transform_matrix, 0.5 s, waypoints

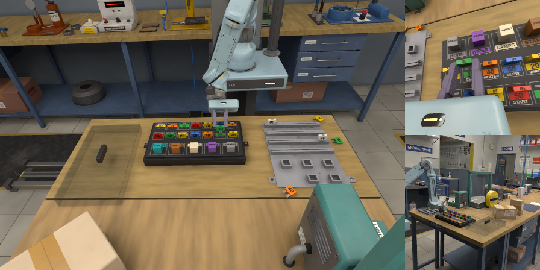R 553 -134 945, 87 -2 -48, -2 -100 1, 26. Base. Camera 1219 -158 1485, -75 -3 -66, 0 100 -5
matrix: 0.485 -0.021 0.875 0.553 0.000 -1.000 -0.024 -0.134 0.875 0.011 -0.484 0.945; gripper: 0.026
base: 0.000 0.000 0.000

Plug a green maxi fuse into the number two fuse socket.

matrix: 0.485 -0.020 0.874 0.553 -0.003 -1.000 -0.021 -0.134 0.875 0.007 -0.485 0.933; gripper: 0.016
